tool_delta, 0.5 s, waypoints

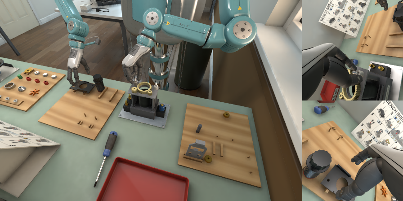R -338 471 580, 0 100 0, -28 0 -96, 84, tips 15 -3 124, 21 95 127, 4 97 125. L -62 392 471, 10 99 -12, 78 0 62, 7, tips 17 -31 125, 16 -63 126, 6 -44 66. Base. Camera 567, 0 74 67, 100 -1 0

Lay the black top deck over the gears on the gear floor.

R481497526500500503501t500499500i500505498m501500500 L407499490500507510515t499510500i499491499m500499505
